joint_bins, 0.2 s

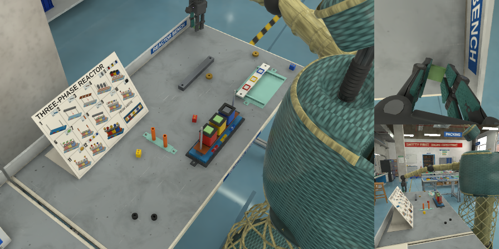R joints 88 32 59 34 -63 -71 -77, 986 -524 47, 0 0 -100, 97 -25 0, 29. Torso joints 704. Base. Camera -100 744 1253, 43 -47 -77, -74 -68 0

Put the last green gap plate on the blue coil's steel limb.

143 144 127 169 117 130 147 35 128 128 128 128
